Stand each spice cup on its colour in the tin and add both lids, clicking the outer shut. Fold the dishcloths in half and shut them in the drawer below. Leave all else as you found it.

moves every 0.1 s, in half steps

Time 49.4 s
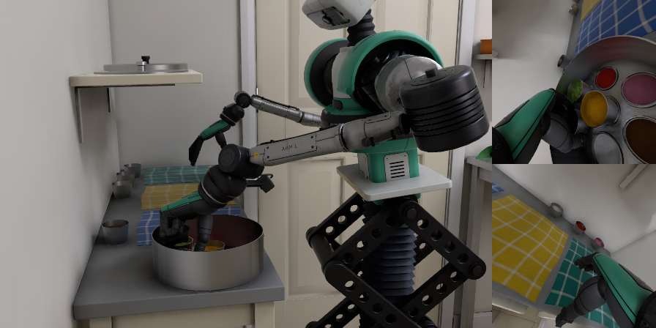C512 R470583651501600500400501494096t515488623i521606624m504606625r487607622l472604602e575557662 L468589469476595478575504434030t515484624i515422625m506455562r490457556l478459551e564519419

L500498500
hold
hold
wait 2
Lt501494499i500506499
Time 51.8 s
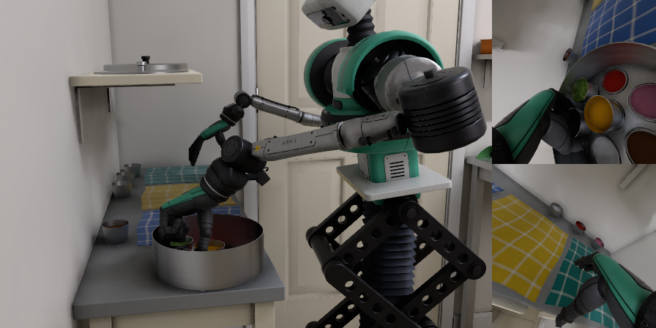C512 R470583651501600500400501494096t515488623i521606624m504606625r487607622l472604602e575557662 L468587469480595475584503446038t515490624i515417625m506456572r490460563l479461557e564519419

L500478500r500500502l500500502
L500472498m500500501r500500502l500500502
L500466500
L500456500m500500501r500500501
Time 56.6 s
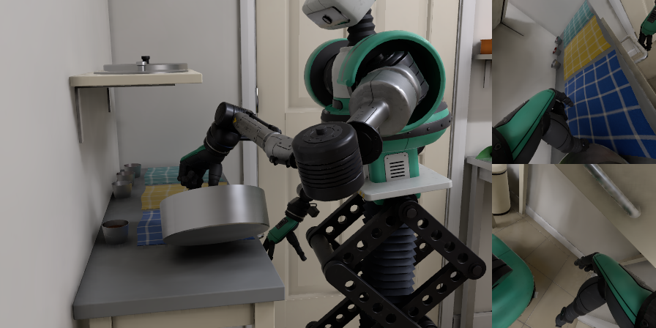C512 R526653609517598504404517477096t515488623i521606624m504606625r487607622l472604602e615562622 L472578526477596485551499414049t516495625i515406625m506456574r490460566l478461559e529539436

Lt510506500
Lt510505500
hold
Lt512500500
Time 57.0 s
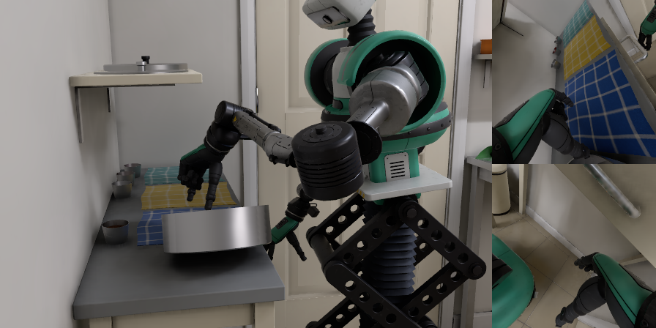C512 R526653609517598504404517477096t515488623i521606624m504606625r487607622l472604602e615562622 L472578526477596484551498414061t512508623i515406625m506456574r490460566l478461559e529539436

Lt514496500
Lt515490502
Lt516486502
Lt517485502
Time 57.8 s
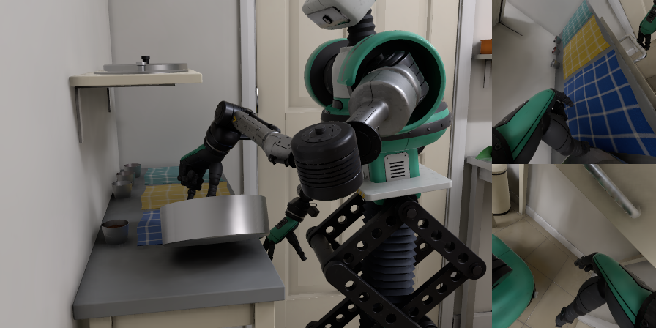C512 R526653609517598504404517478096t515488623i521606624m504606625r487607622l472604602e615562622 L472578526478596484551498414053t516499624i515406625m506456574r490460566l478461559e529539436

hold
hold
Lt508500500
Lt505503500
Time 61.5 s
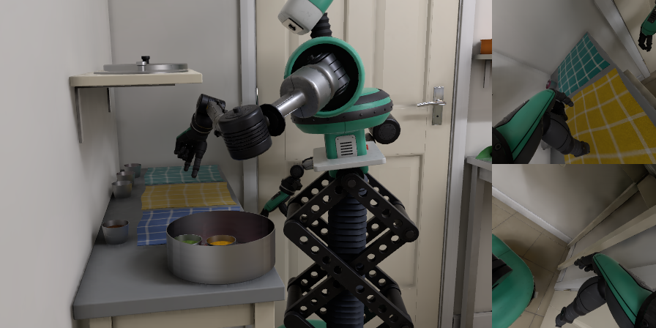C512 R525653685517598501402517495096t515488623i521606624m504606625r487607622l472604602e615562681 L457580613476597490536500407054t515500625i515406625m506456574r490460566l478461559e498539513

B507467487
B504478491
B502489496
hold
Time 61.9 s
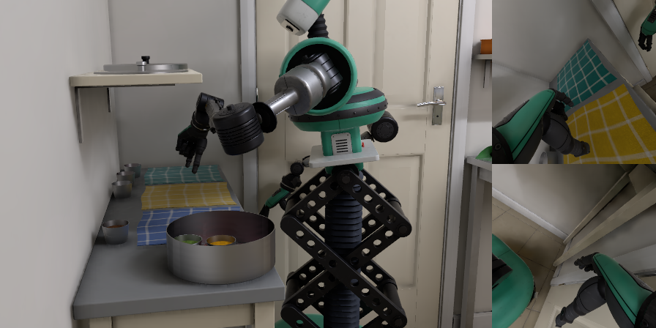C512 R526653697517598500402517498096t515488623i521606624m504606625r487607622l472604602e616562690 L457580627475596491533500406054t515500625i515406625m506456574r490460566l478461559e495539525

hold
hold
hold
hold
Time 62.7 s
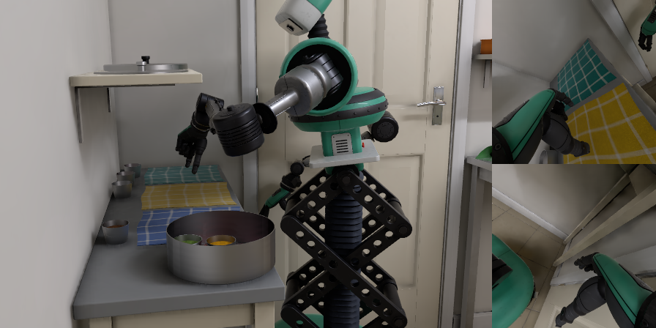C512 R526652696517598501402517498096t515488623i521606624m504606625r487607622l472604602e616562690 L456580626475597491533500406054t515500625i515406625m506456574r490460566l478461559e495539525

E596500
E586500
E557500
hold
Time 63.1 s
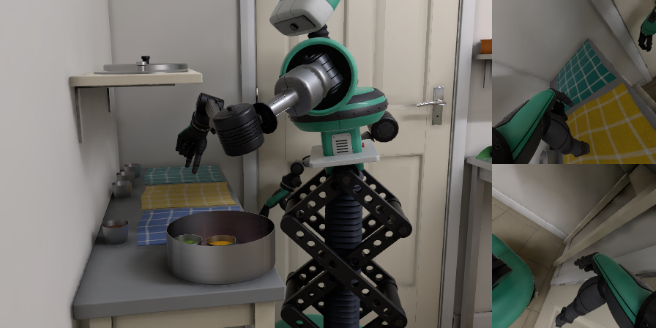C512 R526652696517598501402517498096t515488623i521606624m504606625r487607622l472604602e616562690 L457580626475597491533500406054t515500625i515406625m506456574r490460566l478461559e495539525

hold
hold
hold
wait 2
L484504488500502500500
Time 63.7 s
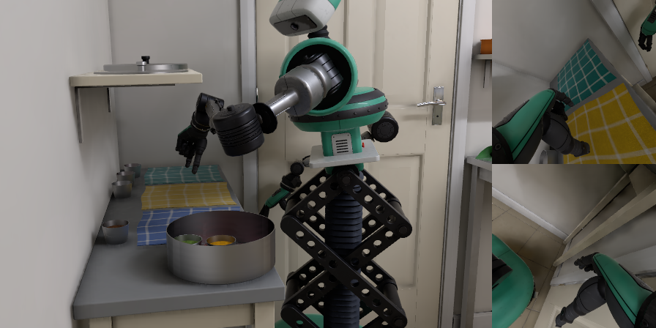C512 R526652696517598501402517498096t515488623i521606624m504606625r487607622l472604602e616562690 L456580626475597491533500406054t515500625i515406625m506456574r490460566l478461559e495539525

L464512478500506500500
L446518465500510500500
L434524458500512500500
L428522457500512500500
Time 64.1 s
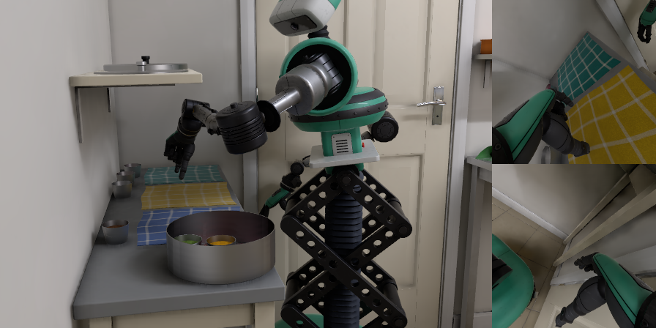C512 R526652696517598501402517498096t515488623i521606624m504606625r487607622l472604602e616562690 L446584620475597493527500404054t515500625i515406625m506456574r490460566l478461559e496538522

L429520460500512500500
L433516465500514500500
L436514471500512500500
L439510477500508500500
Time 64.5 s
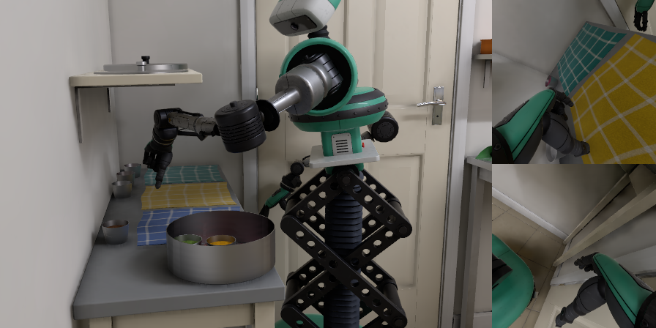C512 R526652696517598501402517498096t515488623i521606624m504606625r487607622l472604602e616562690 L433587613475597495519500402054t515500625i515406625m506456574r490460566l478461559e495537523

L444508482
L447506484
L449504485
L451504486
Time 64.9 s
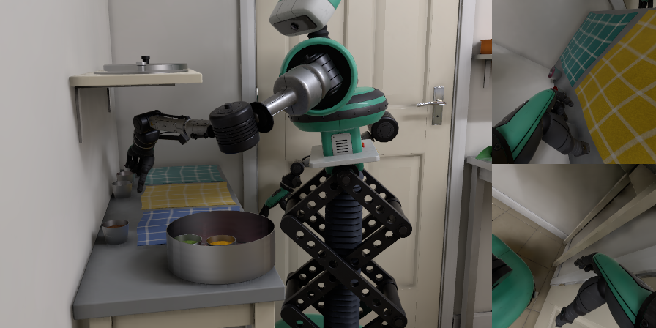C512 R526652696517598501402517498096t515488623i521606624m504606625r487607622l472604602e616562690 L420589609475597496516500401054t515500625i515406625m506456574r490460566l478461559e492538527

L455504491
L464502494
L476498498
L487498499
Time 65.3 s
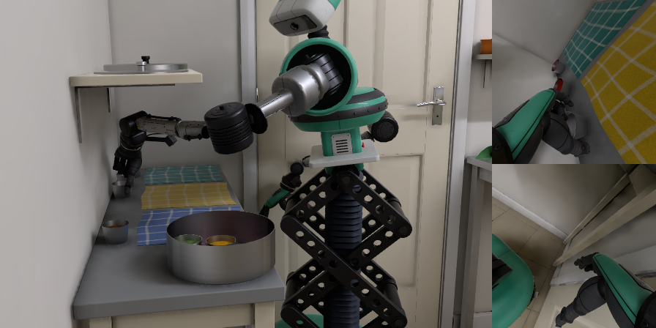C512 R526653696517598501402517498096t515488623i521606624m504606625r487607622l472604602e616562690 L412589608475597496516500401054t515500625i515406625m506456574r490460566l478461559e489539531

hold
hold
hold
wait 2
L501500498
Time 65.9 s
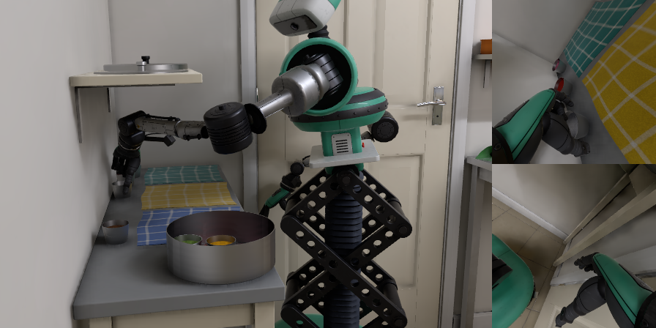C512 R526653696517598501402517498096t515488623i521606624m504606625r487607622l472604602e616562690 L412589608475597496517500401054t515500625i515406625m506456574r490460566l478461559e489539531

hold
hold
hold
L497500498t500496500i500506500
L492498498
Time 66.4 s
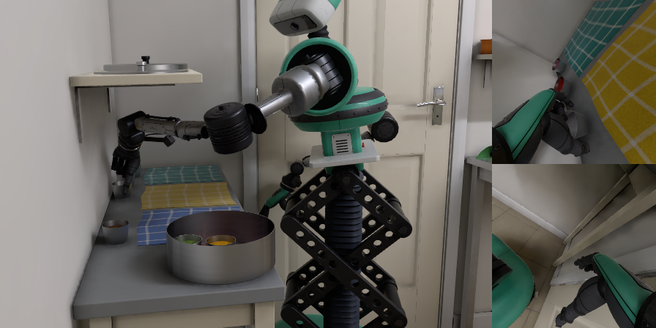C512 R526653696517598501402517498096t515488623i521606624m504606625r487607622l472604602e616562690 L411589607475597496517500401051t515499625i515410625m506456574r490460566l478461559e489539531

L489498499t500496500i500505500
L489498499t500496500i500506500
Lt500496500
L497498501t500496500i500505500
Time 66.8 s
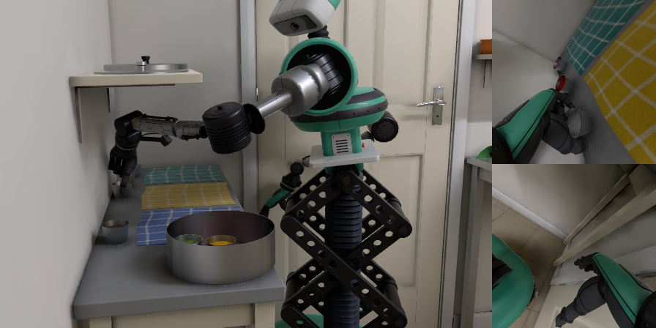C512 R526653696517598501402517498096t515488623i521606624m504606625r487607622l472604602e616562690 L409589607475597496517500401043t515494625i515416625m506456574r490460566l478461559e488539532

Lt500496500i500505500
Lt500496500i500505500
Lt500496500i500505500
Lt500496500i500505500
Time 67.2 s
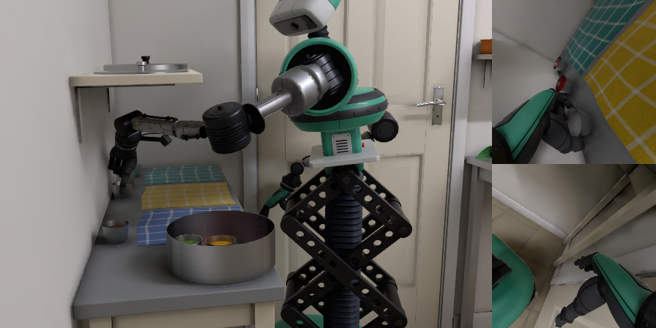C512 R526653696517598501402517498096t515488623i521606624m504606625r487607622l472604602e616562690 L409589607474597496517500401035t515489625i515422625m506456574r490460566l478461559e488539533

Lt500496500i500505500
Lt500499500i500502500
Lt500494499i500505499m500500499r500500499l501500499
Lt501490499i501509498m500500497r500500497l501500497
Li501509499
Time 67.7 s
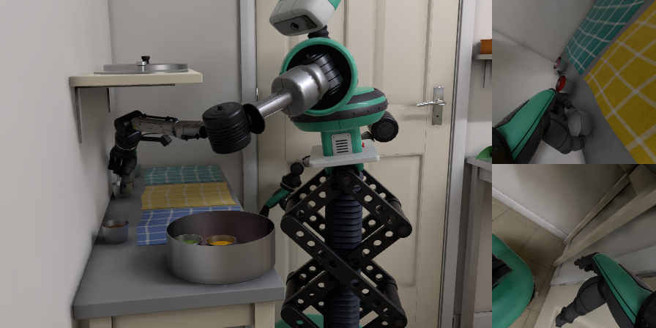C512 R526653696517598501402517498096t515488623i521606624m504606625r487607622l472604602e616562690 L409589607475597496517500401033t515488624i515424625m506456572r490460564l479461557e488539533

Lt500489499i501511499m500500497r500500497
Lm500500497r500500497l500500498
Lm500500497l500500498
Lm500500497r500500497l500499498
hold
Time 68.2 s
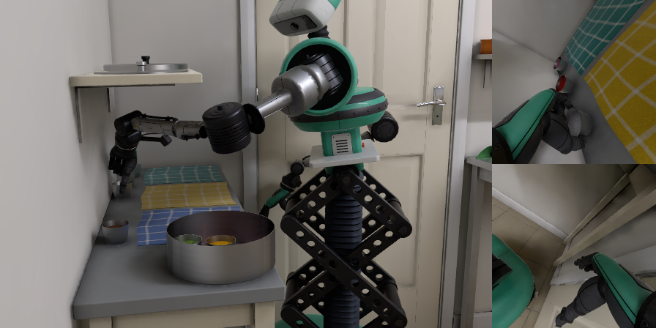C512 R526653696517598501402517498096t515488623i521606624m504606625r487607622l472604602e616562690 L409589607475597496517500401032t515488624i515424625m506456567r490460560l479460554e488539533

Lm500500497r500499497l500499498
L502492501
L504484500m500500497r500499498l500499498
L509474500499502502500e500484491
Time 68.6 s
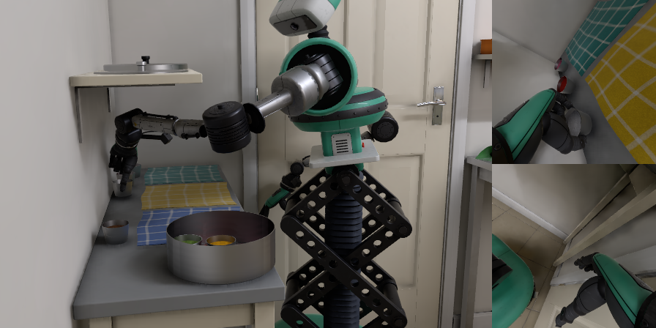C512 R526653696517598501402517498096t515488623i521606624m504606625r487607622l472604602e616562690 L410587607474597496516500401032t515488624i515424625m506456564r490459557l478459552e488539532

L518472501
L531476494500496500500m500499499r499499499
L543484485499490497500
L559488469500488500500
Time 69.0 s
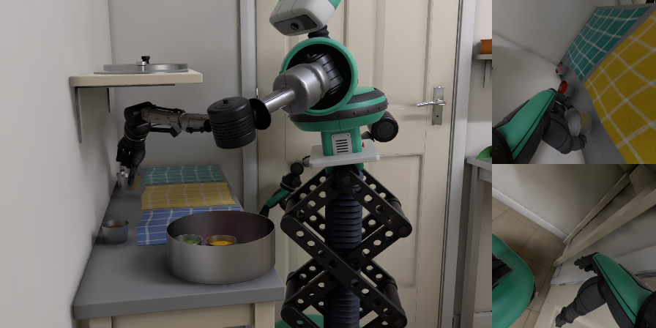C512 R526653696517598501402517498096t515488623i521606624m504606625r487607622l472604602e616562690 L417583605475597494520499402033t515488624i515424625m506455563r490458557l478458551e491536527

L571490455500488500500
L573492444500488500500
L566494440500486500500
L556496437501484498500
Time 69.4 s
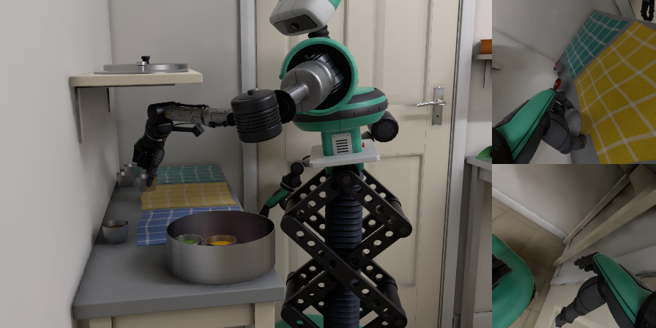C512 R526652696517598501402517498096t515488623i521606624m504606625r487607622l472604602e616562690 L432581593474596492530500404033t515488624i515424625m506455563r490458556l478458551e504531514

L542496437501482498500
L532496431499480497500
L529498424498480499500
L529498420500480500500
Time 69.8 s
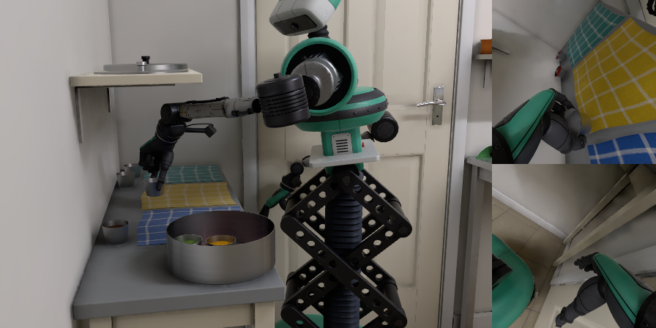C512 R526653696517598501402517498096t515488623i521606624m504606625r487607622l472604602e616562690 L439581578476596488543500410033t515488624i515424625m506455563r490458556l478458551e517523505

L527500419500480500500
L527498419498480499500
L526498421499480497500
L525498422500480500500
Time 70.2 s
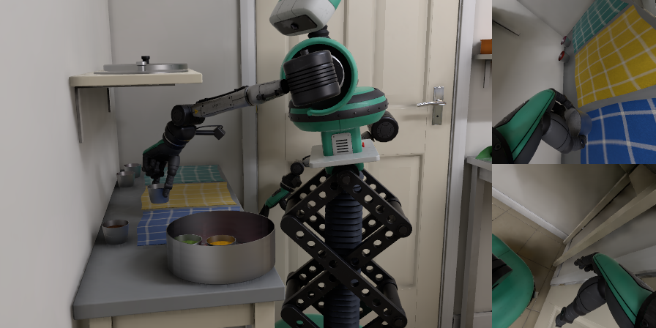C512 R526653696517598501402517498096t515488623i521606624m504606625r487607622l472604602e616562690 L444581561479597485556499417033t515488624i515424625m506455563r490458556l478458551e531512501

L528498426500480500500e560460495
L530496430500476500500
L532494435500470500500
L533494438498466499500
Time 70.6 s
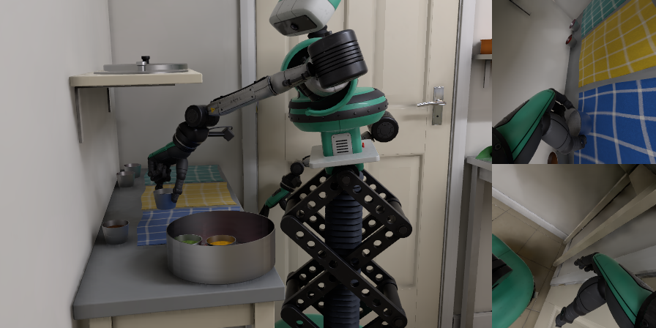C512 R526652696517598501402517498096t515488623i521606624m504606625r487607622l472604602e616562690 L451580546481596481571500429033t515488624i515424625m506455563r490458556l478458551e543503501

L532494440498464499500
L532490440500464500500
L534490443500466500500
L533486445500466500500
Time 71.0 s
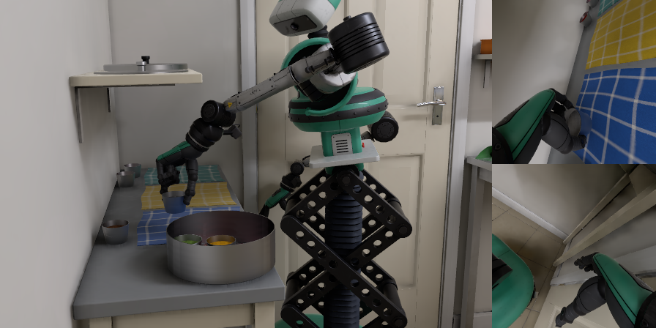C512 R526652696517598501402517498096t515488623i521606624m504606625r487607622l472604602e616562690 L458579534487597477586500450033t515488624i515424625m506455563r490458556l478458551e553496503

L531482449500466500500
L528472449498464499500
L529462452498464499500
L528452454500466500500
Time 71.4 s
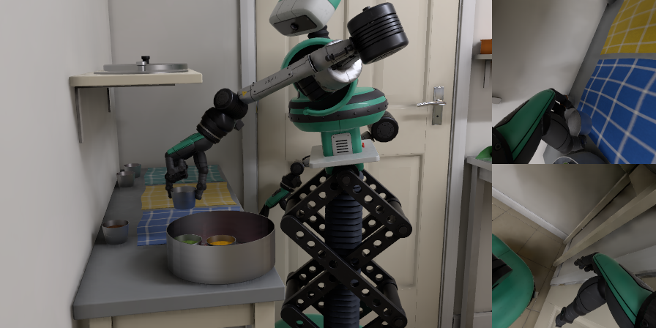C512 R526652696517598501402517498096t515488623i521606624m504606625r487607622l472604602e616562690 L464572523493596475596500474033t515488624i515424625m506455563r490458556l478458551e563491506

L528454454500466500500e546488521
L528466449500464500500
L529482445500464500500
L527490440498466499500
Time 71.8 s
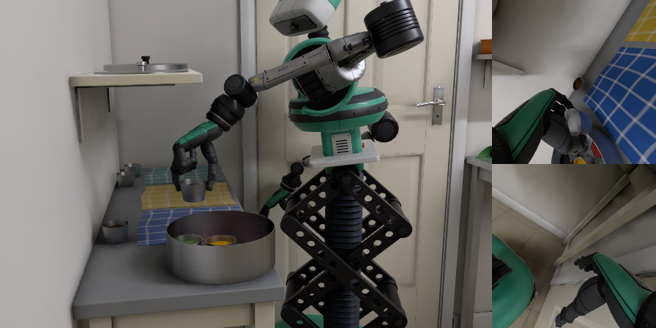C512 R526652696517598501402517498096t515488623i521606624m504606625r487607622l472604602e616562690 L470566514499597474600500496033t515488624i515424625m506455563r490458556l478458551e572489511

L527494435498466499500
L528496431500466500500
L528496429500464500500
L528496431498464499500
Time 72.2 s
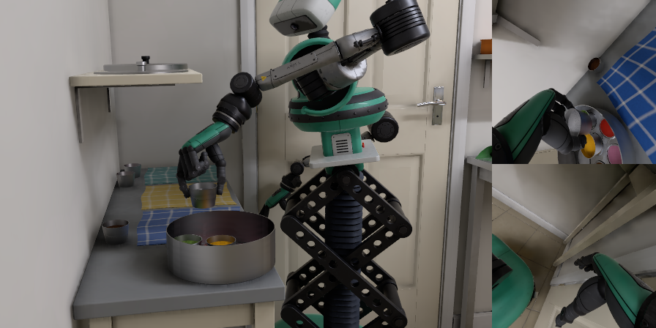C512 R526652696517598501402517498096t515488623i521606624m504606625r487607622l472604602e616562690 L476565497506597475597500524033t515488624i515424625m506455563r490458556l478458551e576487513

L528498433498466499500
L528498438498470499500e508504502
L527498444500474500500
L526502450500478500500
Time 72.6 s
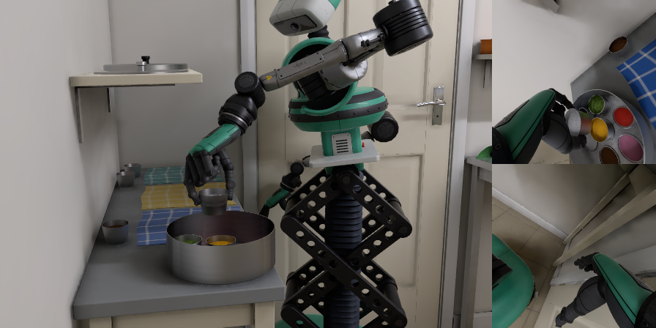C512 R526652696517598501402517498096t515488623i521606624m504606625r487607622l472604602e616562690 L482565485512597477590500544033t515488624i515424625m506455563r490458556l478458551e577488514

L529506452498482499500
L527508456498484499500
L526508457500484500500
L525512459500484500500
